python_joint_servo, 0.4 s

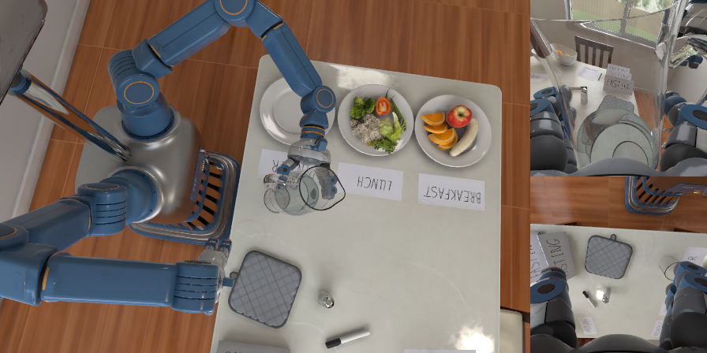R joints -3 -6 -3 108 -21 78 -86, 342 -285 316, 0 0 -100, 0 100 0, 115, tips 0 -72 116, 15 70 117, -15 70 117. L joints 33 56 54 94 35 47 -6, 516 -50 268, -2 -100 -5, -96 0 28, 98, tips 0 56 116, 14 -63 118, -16 -67 117. Torso joints 67. Camera 443 -215 1100, -3 21 -98, 99 15 0
right.servo_j([-0.046, -0.098, -0.060, 1.883, -0.363, 1.366, -1.509])
right.gripper.move(0.115)
right.move_thumb(0.000, -0.072, 0.116)
right.move_index(0.015, 0.070, 0.117)
right.move_middle(-0.015, 0.070, 0.117)
left.servo_j([0.569, 0.978, 0.939, 1.635, 0.607, 0.823, -0.101])
left.gripper.move(0.098)
left.move_thumb(0.000, 0.056, 0.116)
left.move_index(0.014, -0.063, 0.118)
left.move_middle(-0.016, -0.067, 0.117)
torso.move(0.067)

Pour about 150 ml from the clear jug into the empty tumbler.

right.servo_j([-0.046, -0.101, -0.060, 1.886, -0.364, 1.365, -1.508])
left.servo_j([0.730, 0.840, 0.991, 1.974, 0.703, 0.805, -0.061])
left.gripper.move(0.084)
left.move_thumb(0.000, 0.028, 0.113)
left.move_index(0.017, -0.039, 0.120)
left.move_middle(-0.014, -0.045, 0.122)
